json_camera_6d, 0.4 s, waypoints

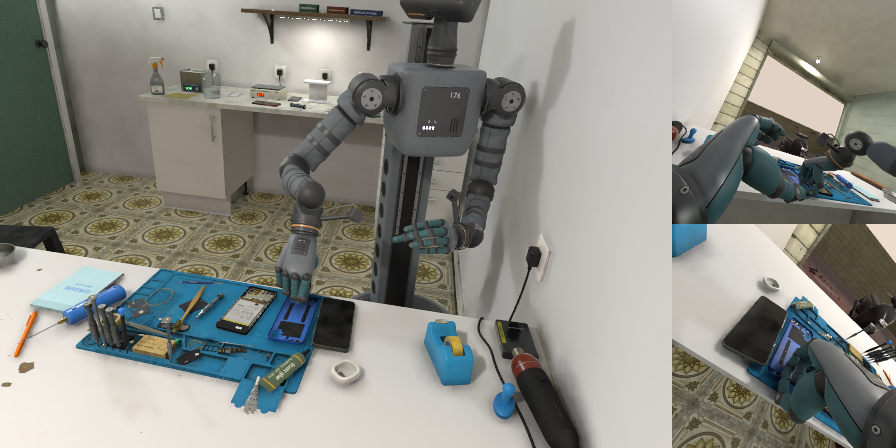R -67 160 949, -5 90 43, -18 42 -89, 0, tips 18 39 106, 19 52 107, 6 43 74, -10 40 66, -21 39 60. L 148 25 983, -98 17 -14, -11 19 98, 84, tips 15 2 125, 21 -96 125, 4 -96 125, -12 -97 122, -28 -97 106. Camera 558, 5 -90 -43
{"right": {"position": [-0.067, 0.160, 0.949], "rotation": [0.983, 0.120, -0.138, -0.176, 0.418, -0.891], "gripper": 0.000, "thumb": [0.018, 0.039, 0.106], "index": [0.019, 0.052, 0.107], "middle": [0.006, 0.043, 0.074], "ring": [-0.010, 0.040, 0.066], "little": [-0.021, 0.039, 0.060]}, "left": {"position": [0.148, 0.025, 0.983], "rotation": [-0.189, -0.968, 0.167, -0.113, 0.190, 0.975], "gripper": 0.084, "thumb": [0.015, 0.002, 0.125], "index": [0.021, -0.096, 0.125], "middle": [0.004, -0.096, 0.125], "ring": [-0.012, -0.097, 0.122], "little": [-0.028, -0.097, 0.106]}}

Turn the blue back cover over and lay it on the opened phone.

{"right": {"position": [-0.067, 0.161, 0.950], "rotation": [0.983, 0.121, -0.138, -0.177, 0.422, -0.889], "gripper": 0.000, "thumb": [0.018, 0.041, 0.104], "index": [0.020, 0.048, 0.106], "middle": [0.006, 0.043, 0.071], "ring": [-0.010, 0.040, 0.063], "little": [-0.021, 0.039, 0.058]}, "left": {"position": [0.148, 0.025, 0.983], "rotation": [-0.189, -0.968, 0.166, -0.113, 0.190, 0.975], "gripper": 0.083, "thumb": [0.015, 0.003, 0.125], "index": [0.021, -0.096, 0.125], "middle": [0.004, -0.096, 0.125], "ring": [-0.012, -0.097, 0.122], "little": [-0.028, -0.097, 0.106]}}
